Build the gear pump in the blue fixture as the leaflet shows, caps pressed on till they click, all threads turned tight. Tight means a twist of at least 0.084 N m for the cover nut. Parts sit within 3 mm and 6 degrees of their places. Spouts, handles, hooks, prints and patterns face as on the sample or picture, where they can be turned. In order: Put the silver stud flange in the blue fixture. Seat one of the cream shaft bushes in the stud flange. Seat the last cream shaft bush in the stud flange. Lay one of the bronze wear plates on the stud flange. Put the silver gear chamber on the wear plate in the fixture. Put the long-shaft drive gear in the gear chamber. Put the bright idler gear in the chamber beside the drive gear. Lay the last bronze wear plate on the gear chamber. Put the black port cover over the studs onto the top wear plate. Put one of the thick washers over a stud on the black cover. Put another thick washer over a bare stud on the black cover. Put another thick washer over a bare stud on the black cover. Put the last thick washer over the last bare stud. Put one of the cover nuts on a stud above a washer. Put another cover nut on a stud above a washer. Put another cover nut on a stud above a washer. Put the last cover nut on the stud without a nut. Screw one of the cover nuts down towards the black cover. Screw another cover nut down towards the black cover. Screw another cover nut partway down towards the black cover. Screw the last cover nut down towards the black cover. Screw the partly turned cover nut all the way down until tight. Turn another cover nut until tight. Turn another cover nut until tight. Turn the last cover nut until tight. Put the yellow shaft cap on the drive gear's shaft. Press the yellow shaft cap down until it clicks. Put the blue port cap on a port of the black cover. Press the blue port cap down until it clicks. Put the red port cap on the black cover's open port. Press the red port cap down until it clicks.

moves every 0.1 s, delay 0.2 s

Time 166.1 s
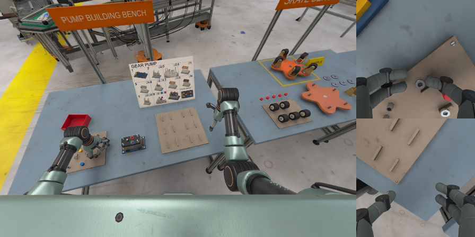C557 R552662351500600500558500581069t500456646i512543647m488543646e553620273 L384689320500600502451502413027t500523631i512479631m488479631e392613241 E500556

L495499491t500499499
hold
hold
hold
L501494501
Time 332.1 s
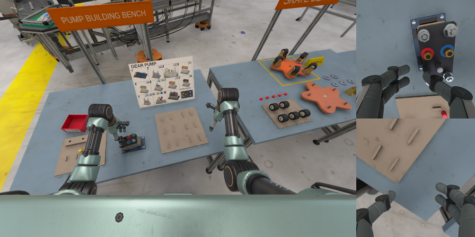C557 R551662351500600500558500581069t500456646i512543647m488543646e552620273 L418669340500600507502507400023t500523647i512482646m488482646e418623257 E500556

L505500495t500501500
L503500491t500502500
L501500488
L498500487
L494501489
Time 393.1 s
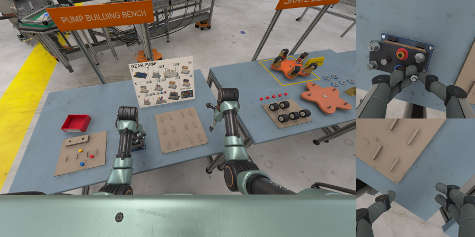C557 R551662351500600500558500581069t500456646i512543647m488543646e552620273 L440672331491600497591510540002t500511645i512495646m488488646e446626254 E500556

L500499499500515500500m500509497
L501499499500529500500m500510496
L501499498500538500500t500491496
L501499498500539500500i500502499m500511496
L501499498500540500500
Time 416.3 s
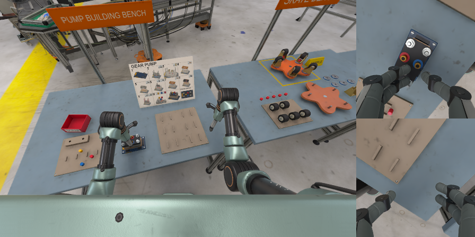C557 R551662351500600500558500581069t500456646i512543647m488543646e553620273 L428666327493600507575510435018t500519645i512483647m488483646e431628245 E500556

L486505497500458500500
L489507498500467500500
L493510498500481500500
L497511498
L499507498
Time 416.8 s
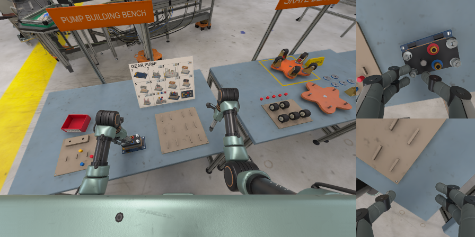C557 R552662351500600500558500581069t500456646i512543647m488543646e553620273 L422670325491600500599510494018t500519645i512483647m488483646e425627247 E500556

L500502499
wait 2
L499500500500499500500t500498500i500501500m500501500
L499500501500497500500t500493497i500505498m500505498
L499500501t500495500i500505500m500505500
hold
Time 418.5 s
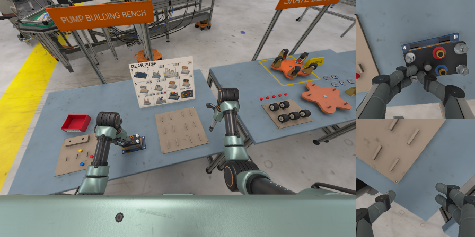C557 R551662351500600500558500581069t500456646i512543647m488543646e553620273 L421672326490600500599510497000t500509645i512498644m488486646e425627247 E500556

L500499499t500485493i500509496
Lt500492497i500503499m500507498
Lm500508497
hold
Li500503499m500509497
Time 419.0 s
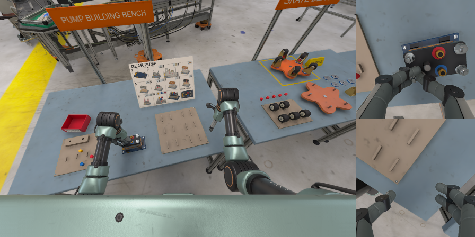C557 R551662351500600500558500581069t500456646i512543647m488543646e553620273 L421672326490600500599510497000t500509645i512500644m488487646e425627247 E500556

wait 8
L500499499500503500500
L500499499500509500500
L501499499500513500500
L501499498500515500500
L501499498500515500500
L500499499501515500500
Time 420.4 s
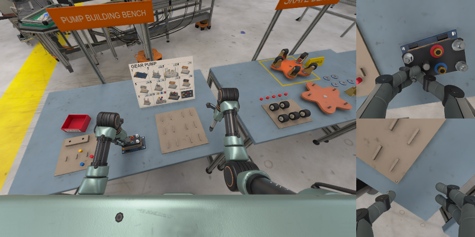C557 R551662351500600500558500581069t500456646i512543647m488543646e553620273 L421672326490600501598510484000t500509645i512500644m488487646e425627246 E500556

L500499499501515500500
L501499498500515500500
L501499498500515500500t500489495i500505498m500510496
L500499499500515500500
L500499499500515500500t500492497i500503499m500509497
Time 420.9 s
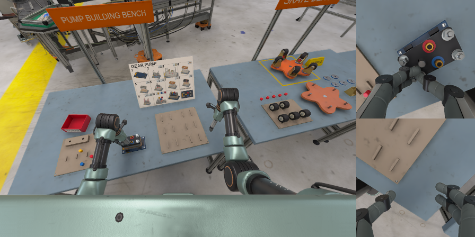C557 R551662351500600500558500581069t500456646i512543647m488543646e552620273 L421672326491600504590510459000t500509645i512501644m488487647e424627245 E500556

L500499499500515500500
L500499499500515500500t500489495i500504498m500511496
L500499499500515500500
L500499498500515500500t500487494i500506497m500512495
L500499498500515500500t500485493i500507496m500513494
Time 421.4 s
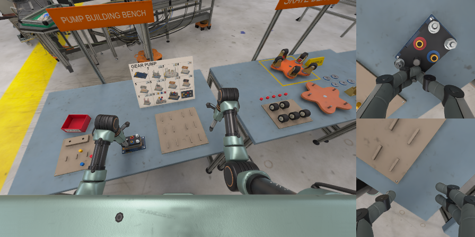C557 R551662351500600500558500581069t500456646i512543647m488543646e553620273 L422672326493600506576510436000t500509645i512501645m488488647e423627243 E500556

L500499499500515500500t500483491i500509495m500515493
L500499499501515500500
L500499499501515500500t500482491m500516493
L500499499500515500500t500481489i500510494m500518492
L500499499500515500500t500480489
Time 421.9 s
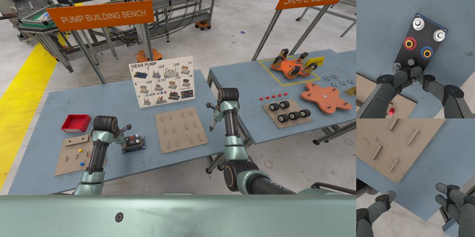C557 R551662351500600500558500581069t500456646i512543647m488543646e553620273 L422672325494600508557510418000t500509645i512502644m488488646e421626241 E500556

L500499499500515500500
L500499499500514500500
L500499499500515500500
L500499499500515500500
L500499499501515500500
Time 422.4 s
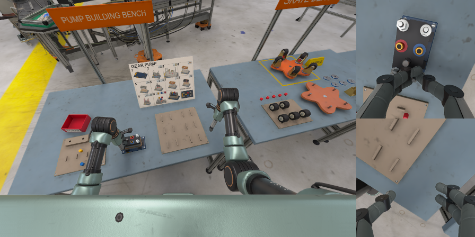C557 R551662351500600500558500581069t500456646i512543647m488543646e553620273 L422672325497600509531510405000t500508645i512503643m488488646e419626241 E500556

L500499499501513500500
L500499500500509500500
L500499500500506500500
L500499500500505500500
L500499500500505500500
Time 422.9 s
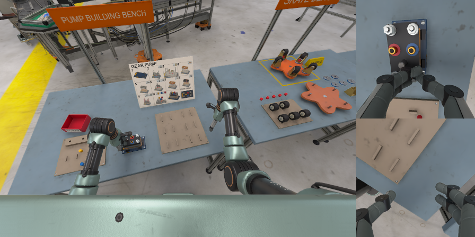C557 R551662351500600500558500581069t500456646i512543647m488543646e553620273 L422672324499600510512510401000t500508645i512503643m488488646e418626240 E500556

L500499500500505500500
L500499500500505500500
L500499500500505500500
L500499500500505500500
L500499500501505500500
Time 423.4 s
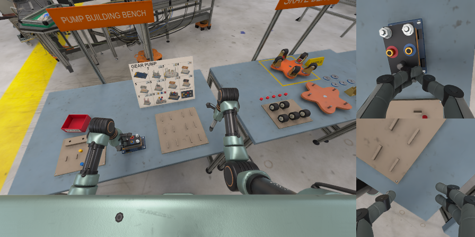C557 R551662351500600500558500581069t500456646i512543647m488543646e553620273 L422672324499600510504510401000t500508645i512503643m488488646e417625240 E500556

L500499500501505500500
L500499500500505500500
L500499500500507500500
L500499500500510500500
L500499500500510500500
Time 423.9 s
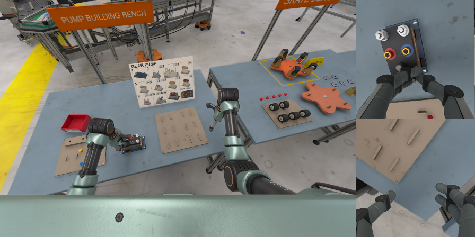C557 R551662351500600500558500581069t500456646i512543647m488543646e553620273 L421672324500600510493510401000t500508645i512503643m488488646e416625240 E500556

L501499500500506500500
hold
hold
L501499500500501500500m500519491
L500499500500506500500
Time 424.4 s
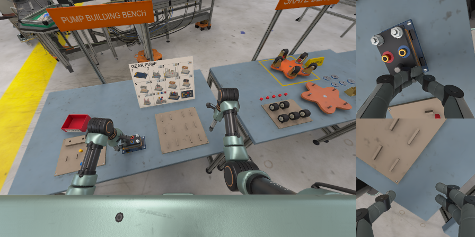C557 R552662351500600500558500581069t500456646i512543647m488543646e553620273 L422672324501600510484510402000t500508645i512503643m488488646e416625240 E500556

L500498500500511499500
L500498500500514499500
L500499500501515500500
L500499500501515500500
L500499500500515500500
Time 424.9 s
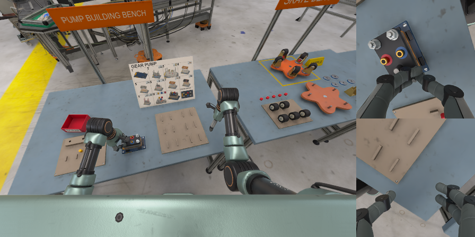C557 R552662351500600500558500581069t500456646i512543647m488543646e553620273 L421672324503600509469509405000t500508645i512503643m488488646e414625240 E500556

L500499500500515500500
L500499500500515500500
L500499500500515500500
L500499500500515500500
L501499499500500500500
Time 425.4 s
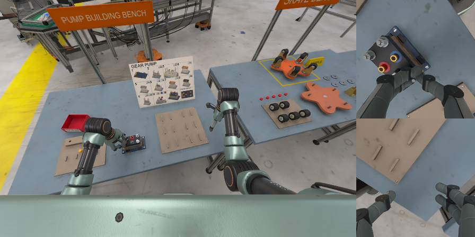C557 R552662351500600500558500581069t500456646i512543647m488543646e553620273 L421672324506600508443510418000t500508645i512503643m488488646e413624240 E500556

hold
hold
hold
hold
hold
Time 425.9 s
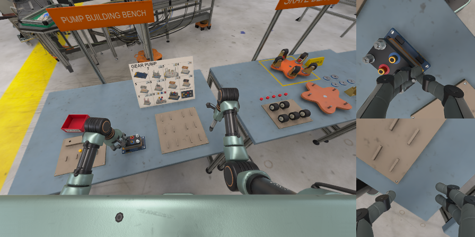C557 R552662351500600500558500581069t500456646i512543647m488543646e553620273 L421672323506600508443510418000t500508645i512503643m488488646e413624240 E500556

L500499499500503500500t500483491i500508495m500518492
L500499499501507500500t500489495i500504498m500513495
L500499499501510500500t500492497i500502500m500511496
L500499499500511500500
L500499499500511500500
L500500499500511500500t500488494i500505497m500513494
L500500499500512500500t500486493i500506496m500514494
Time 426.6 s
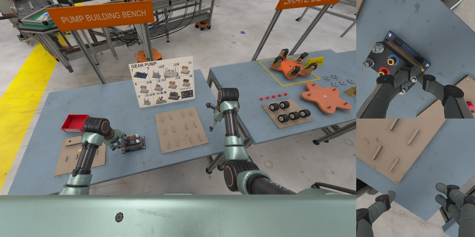C557 R551662351500600500558500581069t500456646i512543647m488543646e553620273 L421672323507599507432510427000t500509645i512502645m488488647e411624240 E500556

L499499499500512500500t500485492i500508495m500515493
L499499500500509500500t500492497i500502499m500511496
L500499500t500493497i500501500m500510496
Lt500490496i500502499m500512495
Lt500487494i500505498m500514494
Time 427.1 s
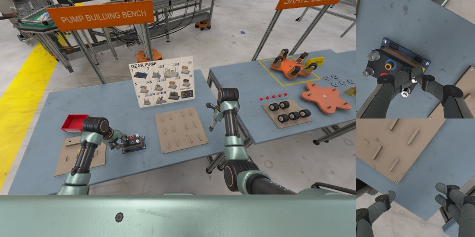C557 R551662351500600500558500581069t500456646i512543647m488543646e553620273 L420672323508599506421510440000t500508645i512503643m488488646e410623241 E500556

Lt500484492i500507496m500517492
Lt500481490i500509495m500519491
Lt500479488i500510494m500521490
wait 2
L500499500500501500500t500480489
L500499500500505500500
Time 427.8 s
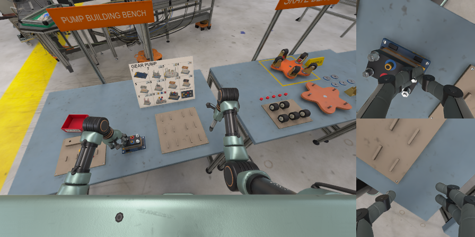C557 R552662351500600500558500581069t500456646i512543647m488543646e553620273 L420672323508599506421510440000t500508645i512505643m488487647e411623241 E500556

L500499500500509500500
L500499500500511501500
L500499500500511501500
L501499499500497500500
hold
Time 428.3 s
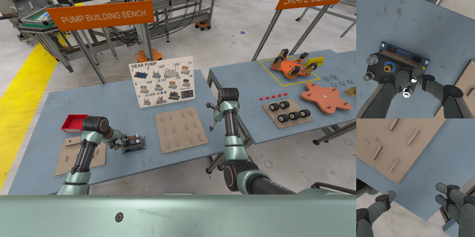C557 R552662351500600500558500581069t500456646i512543647m488543646e553620273 L420672323508600504413509452000t500508645i512505643m488487647e411623242 E500556

hold
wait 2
L500499500t500488494i500505497m500514494
L499499501t500498499i500501499m500502499
Lt500501500i500499500m500499500
L499498501t500502500i500497500m500498500
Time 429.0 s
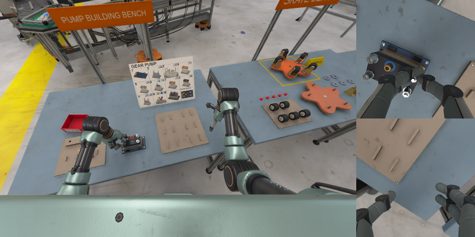C557 R552662351500600500558500581069t500456646i512543647m488543646e553620273 L420672323509600505417510446000t500509645i512504643m488486647e410623242 E500556

L500493500t500503500i500496500m500497500
L500489500t500505500i500491501m500494500
Li500485503
L501496499i500486503m500499500
L501498498t500502500i500490502m500504499
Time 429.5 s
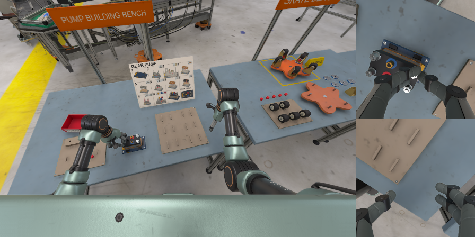C557 R552662351500600500558500581069t500456646i512543647m488543646e553620273 L420669324508600505417510446010t500514645i512494645m488480647e409623242 E500556

Li500494501
Lt500503500i500495501m500501500
L500495500
L500491501500497500500
L500490503500487500500
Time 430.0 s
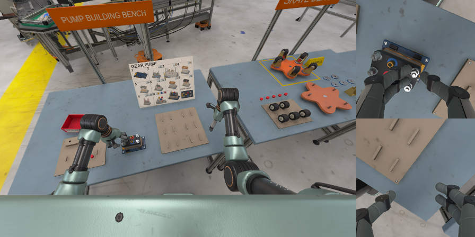C557 R552662351500600500558500581069t500456646i512543647m488543646e553620273 L420668324508600505416510446016t500517645i512485646m488483647e409622242 E500556

L500494505500474500500i500499500
L500497508500462500500
L501499511501455500500
L501500511501452500500
L500502510500452500500
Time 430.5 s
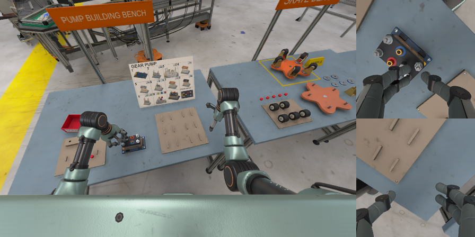C557 R552662351500600500558500581069t500456646i512543647m488543646e553620273 L420666327505600508452510413018t500518645i512483647m488483647e411623244 E500556

L500505509500460500500
L500507508500471500500
L500510505500484500500
L500511502500494500500
hold
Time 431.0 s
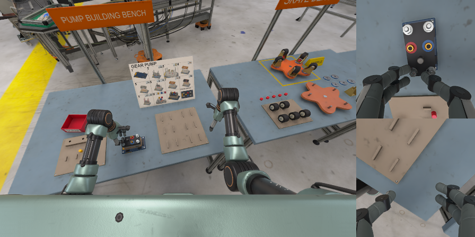C557 R551662351500600500558500581069t500456646i512543647m488543646e553620272 L419670332500600510511510401017t500518645i512483647m488483647e417625248 E500556

hold
L500500498t500502501
Lt500503501
L500500498500499501500t500502501m500501500
L501502499501495501500t500498500i500503499m500504499
L502503500501492500500t500492497i500507497m500508497
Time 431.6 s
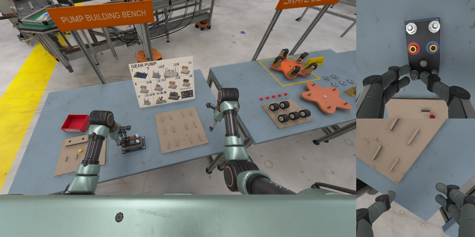C557 R551662351500600500558500581069t500456646i512543647m488543646e553620273 L419671333499600510512510401016t500516645i512483647m488483647e417625248 E500556

Lt500487495i500512496m500511496
Lt500490496i500509497
Lt500506503i500496503m500497502
Li500498504
Li500499503
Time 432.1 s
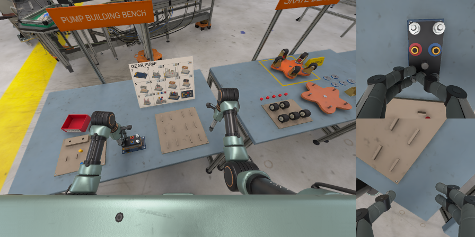C557 R552662351500600500558500581069t500456646i512543647m488543646e553620273 L420672333498599510519510402004t500510643i512492644m488487646e419625248 E500556

Lt500503501i500504500
Li500506500m500499500
Lt500497499i500503499m500504499
Lt500488495i500508496m500511496
Lt500496501i500502500m500506500
